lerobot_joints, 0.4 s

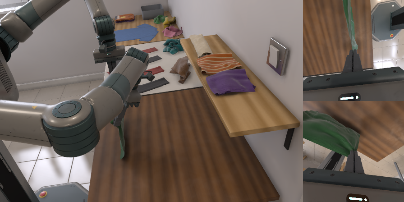R joints 87 25 -90 94 -69 97 49, 520 -83 963, -42 1 -91, 34 -93 -16, 2. L joints 119 33 -124 119 -75 62 -15, 519 149 992, 0 -5 -100, -100 0 0, 2. Torso joints 710. Base. Camera 643 -810 1528, 2 83 -56, 99 -10 -11
{"right_j1.pos": 87.3, "right_j2.pos": 24.8, "right_j3.pos": -89.6, "right_j4.pos": 93.9, "right_j5.pos": -69.4, "right_j6.pos": 97.4, "right_j7.pos": 48.7, "right_grip.pos": 1, "left_j1.pos": 119.0, "left_j2.pos": 33.1, "left_j3.pos": -123.8, "left_j4.pos": 118.9, "left_j5.pos": -74.7, "left_j6.pos": 61.8, "left_j7.pos": -15.3, "left_grip.pos": 1, "t1.pos": 709.9, "forward.pos": 0.0, "left.pos": 0.0, "turn_left.pos": 0.0}

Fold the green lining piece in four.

{"right_j1.pos": 87.4, "right_j2.pos": 23.2, "right_j3.pos": -90.0, "right_j4.pos": 88.2, "right_j5.pos": -73.2, "right_j6.pos": 97.0, "right_j7.pos": 44.1, "right_grip.pos": 0, "left_j1.pos": 115.7, "left_j2.pos": 31.6, "left_j3.pos": -123.1, "left_j4.pos": 110.8, "left_j5.pos": -74.0, "left_j6.pos": 62.9, "left_j7.pos": -21.1, "left_grip.pos": 0, "t1.pos": 709.9, "forward.pos": 0.1, "left.pos": 0.0, "turn_left.pos": 0.0}
